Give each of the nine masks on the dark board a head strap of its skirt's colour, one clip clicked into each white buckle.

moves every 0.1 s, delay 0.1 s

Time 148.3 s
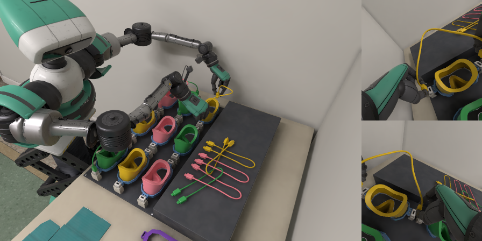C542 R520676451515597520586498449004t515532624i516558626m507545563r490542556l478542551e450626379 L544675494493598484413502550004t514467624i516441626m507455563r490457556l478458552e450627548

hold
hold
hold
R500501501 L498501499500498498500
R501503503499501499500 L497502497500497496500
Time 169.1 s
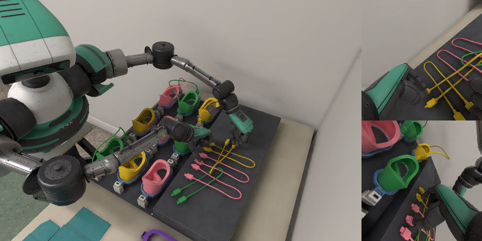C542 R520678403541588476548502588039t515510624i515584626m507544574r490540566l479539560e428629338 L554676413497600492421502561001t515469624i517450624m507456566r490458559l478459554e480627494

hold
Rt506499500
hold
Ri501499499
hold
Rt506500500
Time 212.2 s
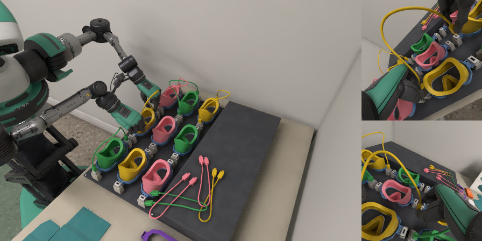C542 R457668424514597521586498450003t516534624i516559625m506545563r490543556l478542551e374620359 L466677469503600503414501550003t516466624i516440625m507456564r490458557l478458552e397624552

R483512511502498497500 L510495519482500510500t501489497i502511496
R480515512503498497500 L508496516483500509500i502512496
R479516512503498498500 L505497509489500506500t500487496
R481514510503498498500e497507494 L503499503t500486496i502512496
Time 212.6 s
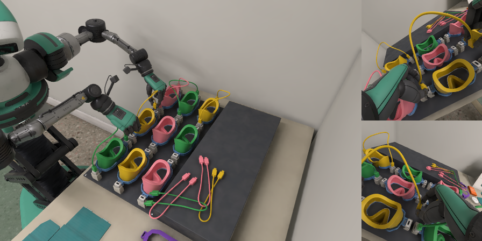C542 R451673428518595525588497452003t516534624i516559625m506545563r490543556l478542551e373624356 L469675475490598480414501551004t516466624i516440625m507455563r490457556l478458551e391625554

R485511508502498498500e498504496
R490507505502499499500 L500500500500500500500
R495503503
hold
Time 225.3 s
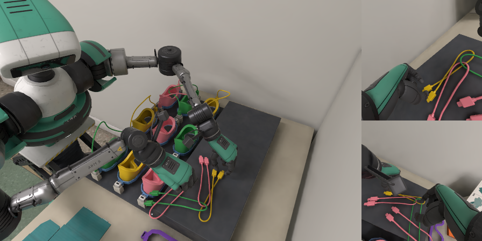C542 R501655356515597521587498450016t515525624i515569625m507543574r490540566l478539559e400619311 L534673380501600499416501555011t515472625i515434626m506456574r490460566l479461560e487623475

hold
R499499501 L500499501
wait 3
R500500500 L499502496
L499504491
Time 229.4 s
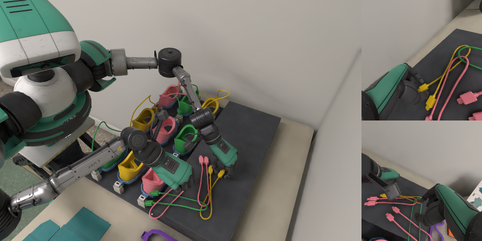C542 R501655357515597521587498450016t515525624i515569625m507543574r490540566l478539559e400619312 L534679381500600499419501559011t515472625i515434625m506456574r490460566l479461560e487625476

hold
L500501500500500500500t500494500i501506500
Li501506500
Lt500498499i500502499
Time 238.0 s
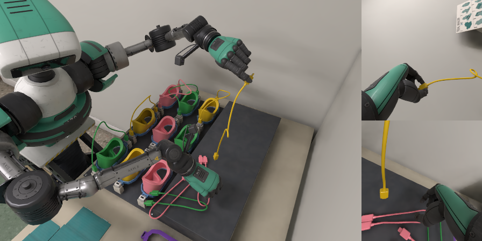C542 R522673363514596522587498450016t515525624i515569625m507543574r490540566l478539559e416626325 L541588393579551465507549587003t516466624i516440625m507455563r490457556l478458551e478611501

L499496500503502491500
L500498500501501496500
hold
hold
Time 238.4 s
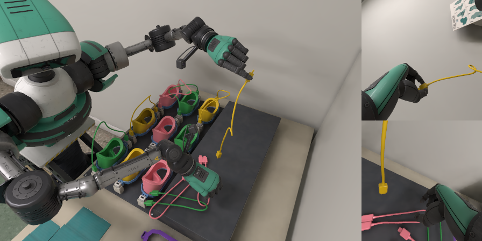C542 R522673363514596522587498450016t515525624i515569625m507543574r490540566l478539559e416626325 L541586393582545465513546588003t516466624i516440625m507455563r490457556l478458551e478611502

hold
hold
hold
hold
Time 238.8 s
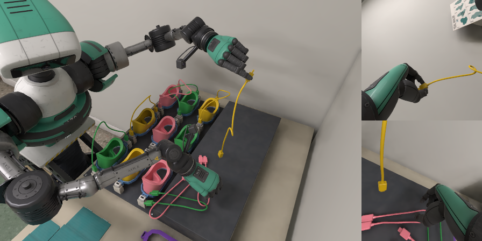C542 R522673363514596522587498450016t515525624i515569625m507543574r490540566l478539559e416626325 L541586393582545465512546588003t516466624i516440625m507455563r490457556l478458551e478611502

hold
hold
hold
hold
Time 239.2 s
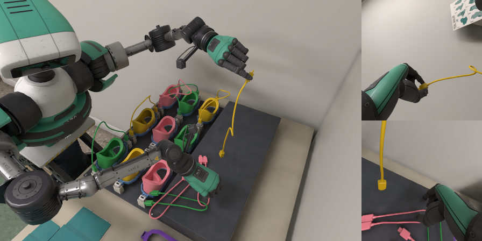C542 R522673363514596522587498450016t515525624i515569625m507543574r490540566l478539559e416626325 L541586393582545465512546588003t516466624i516440625m507455563r490457556l478458551e478611502

hold
hold
hold
hold
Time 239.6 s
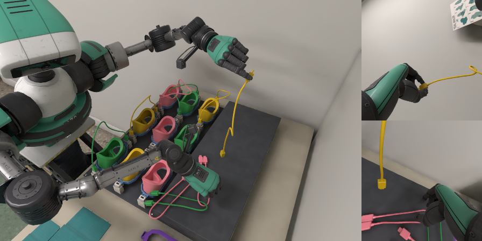C542 R522673363514596522587498450016t515525624i515569625m507543574r490540566l478539559e416626325 L541586393582545465512546588003t516466624i516440625m507455563r490457556l478458551e478611502

hold
hold
hold
hold
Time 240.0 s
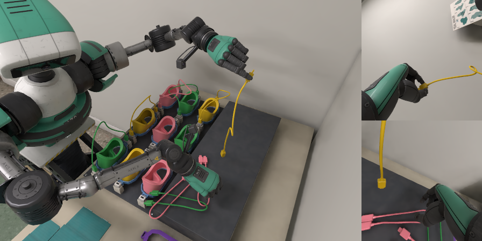C542 R522673363514596522587498450016t515525624i515569625m507543574r490540566l478539559e416626325 L541586393582545465512546588003t516466624i516440625m507455563r490457556l478458551e478611502

L499501499501497502500
L500503499501493504500
L500505498500487507500
L501507497500482510500
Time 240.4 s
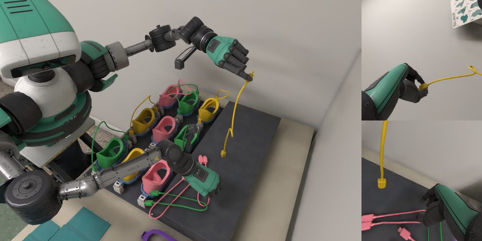C542 R522673363514596522587498450016t515525624i515569625m507543574r490540566l478539559e416626325 L542588393582550472502546589003t516466624i516440625m507455563r490457556l478458551e479611500

L501509496500479513500
L502509497500478514500e507487477
L503510497499478514500e505486476
L503509498499479514500
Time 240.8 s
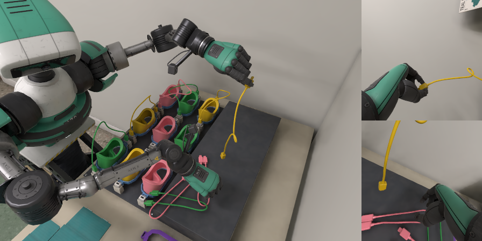C542 R522673363514596522587498450016t515525624i515569625m507543574r490540566l478539559e416626325 L543592393576565495468544584003t516466624i516440625m507455563r490457556l478458551e482606491

L502511498498481513500
L502511498498483512500
L502512498499487509500
L501512499499492506500
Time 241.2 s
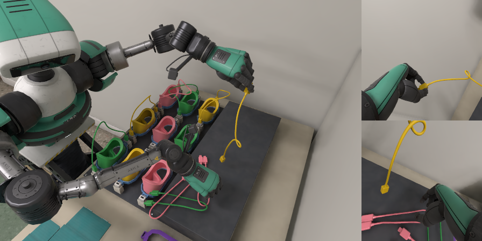C542 R522673363514596522587498450016t515525624i515569625m507543574r490540566l478539559e416626325 L543597392564577510443538573003t516466624i516440625m507455563r490457556l478458551e483603482

L500513500
L499512501500499500500
L500510501
L500507500
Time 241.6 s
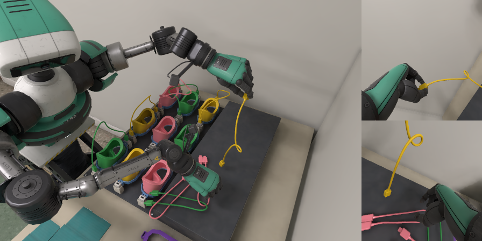C542 R522673363514596522587498450016t515525624i515569625m507543574r490540566l478539559e416626325 L543602393562578511440538570003t516466624i516440625m507455563r490457556l478458551e484605482

hold
Lt500488496
hold
hold
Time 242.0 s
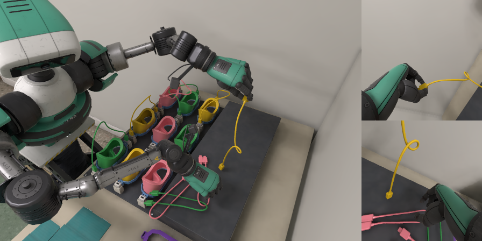C542 R522673363514596522587498450016t515525624i515569625m507543574r490540566l478539559e416626325 L543603392562578511440537571003t515465624i516440625m507455563r490457556l478458551e484605482

hold
hold
hold
hold
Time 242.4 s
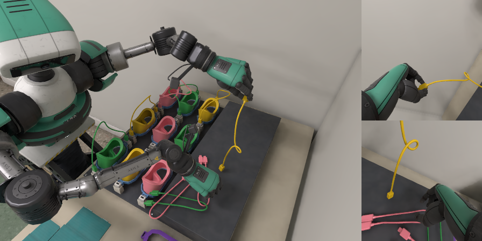C542 R522673363514596522587498450016t515525624i515569625m507543574r490540566l478539559e416626325 L543603392562578511440537571003t515465624i516440625m507455563r490457556l478458551e484605482

hold
hold
hold
hold
R503501506502504501500
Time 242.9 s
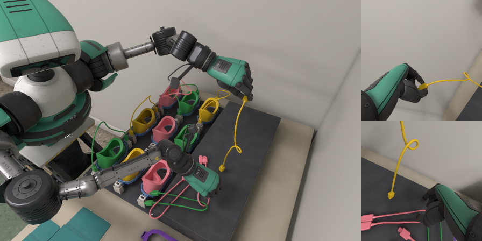C542 R522673363514596522587498450016t515525624i515569625m507543574r490540566l478539559e416626325 L543603392562578511440537571003t515465624i516440625m507455563r490457556l478458551e484605482

R507502513505508501500
R512503524508514501500
R515504530510518501500
R516505533511519500500
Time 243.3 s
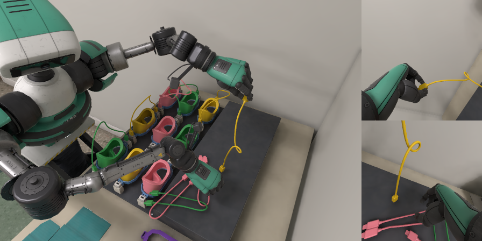C542 R525673369517595528579504439016t515525624i515569625m507543574r490540566l478539559e421628333 L543603392562578511440537571003t515465624i516440625m507455563r490457556l478458551e484605482

R516505530511517499500
R515504524508512499500
R514503517 Lt502488496
R511502511501502500500
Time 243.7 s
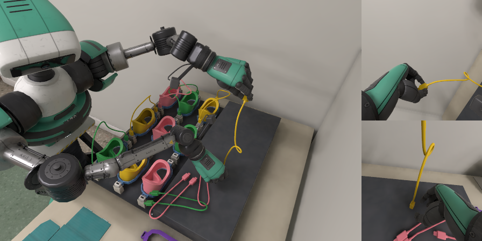C542 R532675381524590536566512426016t515525624i515569625m507543574r490540566l478539559e427630344 L543603392562578511440537571003t515465624i516440625m507455563r490457556l478458551e484605482

R507501507
R503500503
hold
R500499500
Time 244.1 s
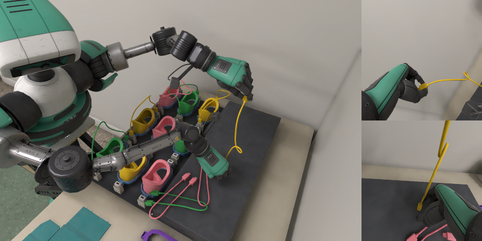C542 R534676383524590536565512425016t515525624i515569625m507543574r490540566l478539559e428630348 L543603392562578511440537571003t516465624i516440625m507455563r490457556l478458551e484605482

hold
hold
Rt500504500i500496500
Rt500505500i500495500 Lt502487496i502513496
Rt500505500i500495500
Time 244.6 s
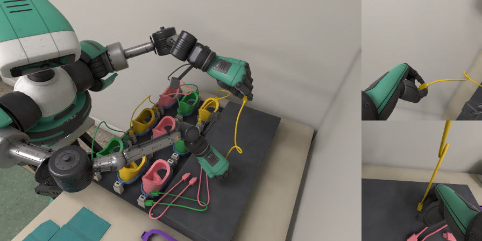C542 R534676383524590536565512425012t515527624i515566625m507543574r490540566l478539559e428630348 L543603392562578511440537571003t516465624i516440625m507455563r490457556l478458551e484605482

Rt500504500i500495500
Rt500504500i500495500
Rt500504500i501495500
Rt500504500i501495500
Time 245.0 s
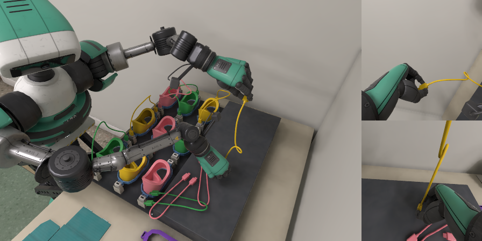C542 R534676383524590536565512425005t515532624i515561626m507543574r490540566l478539559e428630348 L543603392562578511440537571003t516465624i516440625m507455563r490457556l478458551e484605482

Rt500501499i500498499
Rt501506498i501494498m500500499r500500499
Rt501511496i502489496m500500497r500500497l501501498
R500498500t501513496i502488496
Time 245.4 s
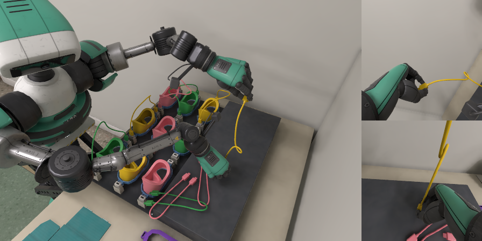C542 R534676383524590536565512425004t515533624i516559625m507543573r490540565l478539559e428630348 L543603392562578511440537571003t516465624i516440625m507455563r490457556l478458551e484605482

R499494499m500500497r500500497l501501497
R498488497m500500497r500500497e499491494
R495479492m500500497l500500498
R493475488i502488496m500500497r500500497l500500498
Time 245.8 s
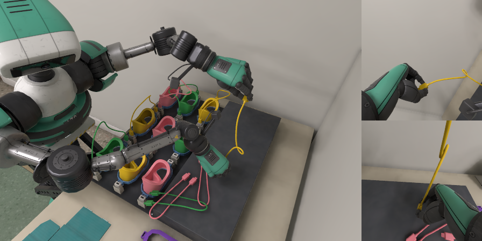C542 R534672382524590536565512425003t515533624i516559625m507544569r490540562l479540556e428627346 L543603392562578511440537571003t516465624i516440625m507455563r490457556l478458551e484606482

R493476486
R494484490m500500497r500501497l500501498
R497492495
Rm500500497r500501497l500501498
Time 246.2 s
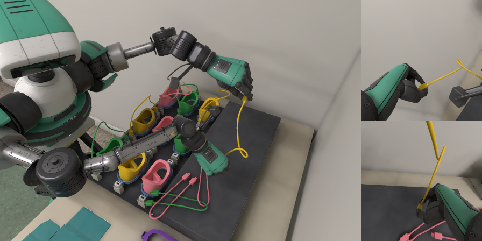C542 R531665378524590536565512425003t515533624i516559625m507544566r490541559l478541553e426625341 L543603392562578511440538571003t516465624i516440625m507455563r490457556l478458551e484606482

R500500500
hold
Rt502512497m500501498r500501499l500501499
hold
hold
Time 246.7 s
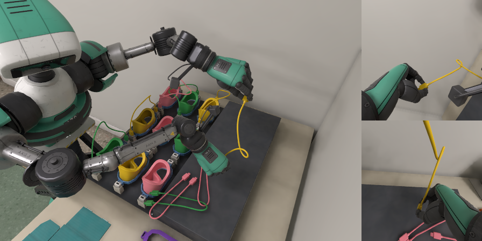C542 R531665378524590536565512425004t515533624i516559625m507545563r490542557l478542551e426625341 L543603392562578511440537571003t516465624i516440625m507455563r490457556l478458551e484606482

Rr500501499
L499499500
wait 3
B497499500
B488496500
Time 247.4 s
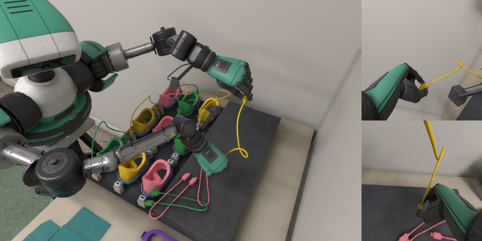C542 R531665378524590536565512425004t516533624i516559625m507545563r490543556l478542551e426625341 L543603392562578511440537571003t516465624i516440625m507455563r490457556l478458551e484606482

B473491500
L495497501 B457486500
B447482500
B445481501
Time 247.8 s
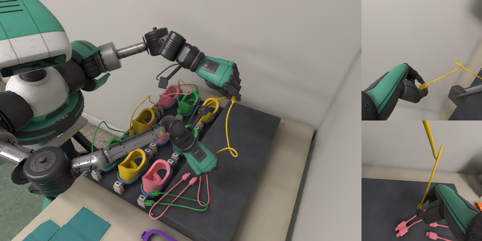C542 R517665380524590536565513425004t516533624i516559625m507545563r490543556l478542551e411625344 L528604395562578511440537571003t516465624i516440625m507455563r490457556l478458551e468606485

R498498500500500499500 B451483501
R502503499 L504503499500500501500 B462488500
B478493500
hold
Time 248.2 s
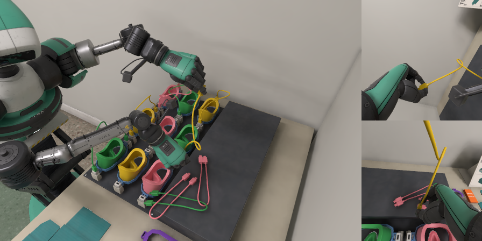C542 R498664384525590536565512425004t516533624i516559625m507545563r490543556l478542551e394625347 L510603399562578511440538570003t516465624i516440625m507455563r490457556l478458551e452606488

hold
hold
hold
hold
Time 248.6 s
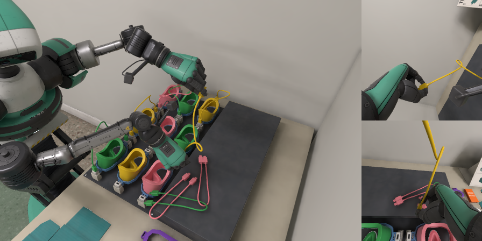C542 R500665384524590536565512425004t516533624i516559625m507545563r490543556l478542551e394625347 L512604399561578511439537570003t516465624i516440625m507455563r490457556l478458551e452606488

hold
L499499500
hold
hold
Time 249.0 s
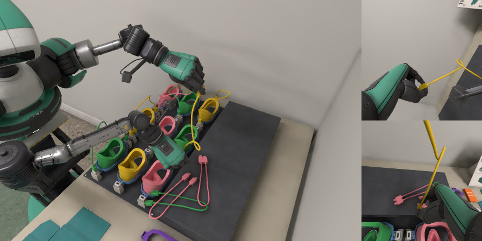C542 R499665384525590536565512425004t516533624i516559625m507545563r490543556l478542551e394625347 L511603399561578511440537570003t516465624i516440625m507455563r490457556l478458551e452606488

hold
R494498496499498500500 L497503504499498503500
R488497490497496500500 L496510509498496507500
R479496480494492501500 L494520517496493515500
